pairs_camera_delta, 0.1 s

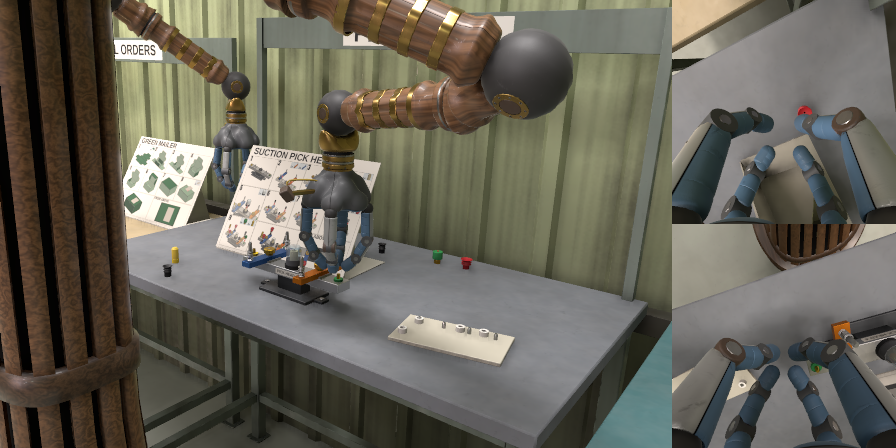R -1 71 1178, -2 96 26, 19 -25 95, 21, tips 0 -20 178, 21 0 179, 0 21 179, -21 0 179. L -293 -119 1812, -3 96 26, 30 -24 92, 42, tips 0 31 179, 31 0 178, 0 -30 179, -30 0 179. Base. Camera 507, 3 -96 -26

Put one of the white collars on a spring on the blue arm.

R: position x=+0 y=+0 z=+0 grip=+15 thumb thumb_x=+0 thumb_y=-13 thumb_z=+5 index index_x=+17 index_y=+0 index_z=+6 middle middle_x=+0 middle_y=+13 middle_z=+5 ring ring_x=-17 ring_y=+0 ring_z=+6 | L: position x=+0 y=+0 z=+0 thumb thumb_x=+0 thumb_y=+0 thumb_z=+0 index index_x=+0 index_y=-1 index_z=+0 middle middle_x=+0 middle_y=+0 middle_z=+0 ring ring_x=+0 ring_y=+0 ring_z=+0 | base forward=+0 left=+0 turn_left=+0.0
